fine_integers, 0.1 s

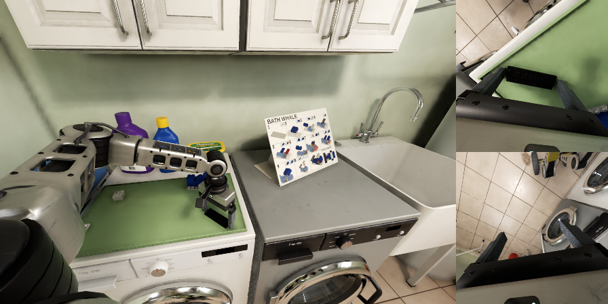R 278 -292 1087, 0 0 -100, 0 100 0, 110. L 409 314 872, -1 0 -100, 2 100 0, 106. Base. Head 36 29. Camera 114 53 1331, 71 52 -48, 59 -81 0
27850,-29212,108747,27,31411,4,11000,40935,31410,87203,-299,-31355,-10,10639,0,0,0,6284,4988

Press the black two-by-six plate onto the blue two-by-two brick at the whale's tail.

27854,-29210,108744,28,31416,3,11000,40930,31423,87212,-294,-31357,-9,6639,0,-1,1,6272,4989
